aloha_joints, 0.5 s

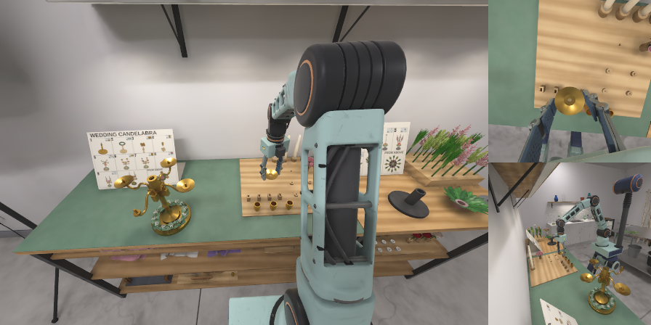R joints -4 25 -5 99 2 55 -25, 526 -11 172, 2 -2 -100, 38 -93 2, 62. Torso joints 390. Base. Camera 5 131 676, 76 -3 -64, -4 -100 0
[-0.062, 0.428, -0.095, 1.733, 0.028, 0.960, -0.429, 0.45, 0.390, 0.000, 0.000, 0.000]

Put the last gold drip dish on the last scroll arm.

[-0.228, 0.332, -0.004, 1.713, -0.016, 1.072, -0.352, 0.38, 0.390, 0.000, 0.000, 0.000]
